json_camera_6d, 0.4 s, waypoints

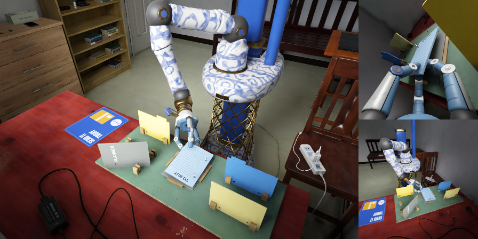R 39 91 814, 11 76 -64, -17 65 74, 12, tips 0 -2 145, 15 15 148, -15 11 147. Base. Camera 1377, -2 -79 -61
{"arm": {"position": [0.039, 0.091, 0.814], "rotation": [-0.979, -0.033, -0.201, -0.174, 0.649, 0.741], "gripper": 0.012, "thumb": [0.000, -0.002, 0.145], "index": [0.015, 0.015, 0.148], "middle": [-0.015, 0.011, 0.147]}, "base": [0.000, 0.000, 0.000]}

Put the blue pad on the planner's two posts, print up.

{"arm": {"position": [0.039, 0.090, 0.815], "rotation": [-0.979, -0.033, -0.203, -0.175, 0.650, 0.740], "gripper": 0.014, "thumb": [0.000, -0.003, 0.145], "index": [0.016, 0.015, 0.148], "middle": [-0.017, 0.012, 0.147]}, "base": [0.000, 0.000, 0.000]}
